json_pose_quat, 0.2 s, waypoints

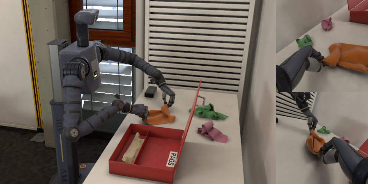R 421 -38 855, 22 43 -87, 85 36 39, 0, tips 16 43 123, 21 56 126, 4 54 124, -13 49 122, -28 51 109. L 557 151 851, -4 -24 -97, -94 33 -5, 0, tips 15 -43 123, 21 -52 126, 4 -49 125, -12 -47 122, -28 -50 110. Base. Camera 701 -1811 1747, -16 91 -38, 98 17 0
{"right": {"position": [0.421, -0.038, 0.855], "rotation": [0.023, -0.508, -0.824, -0.249], "gripper": 0.000, "thumb": [0.016, 0.043, 0.123], "index": [0.021, 0.056, 0.126], "middle": [0.004, 0.054, 0.124], "ring": [-0.013, 0.049, 0.122], "little": [-0.028, 0.051, 0.109]}, "left": {"position": [0.557, 0.151, 0.851], "rotation": [0.086, 0.570, -0.812, 0.090], "gripper": 0.000, "thumb": [0.015, -0.043, 0.123], "index": [0.021, -0.052, 0.126], "middle": [0.004, -0.049, 0.125], "ring": [-0.012, -0.047, 0.122], "little": [-0.028, -0.050, 0.110]}, "base": [0.000, 0.000, 0.000]}

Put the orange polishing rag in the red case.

{"right": {"thumb": [0.017, 0.058, 0.117], "index": [0.020, 0.044, 0.121], "middle": [0.004, 0.050, 0.122]}, "left": {"position": [0.562, 0.158, 0.851], "rotation": [0.087, 0.559, -0.820, 0.089], "thumb": [0.018, -0.061, 0.115], "index": [0.020, -0.038, 0.120], "middle": [0.005, -0.044, 0.122]}}
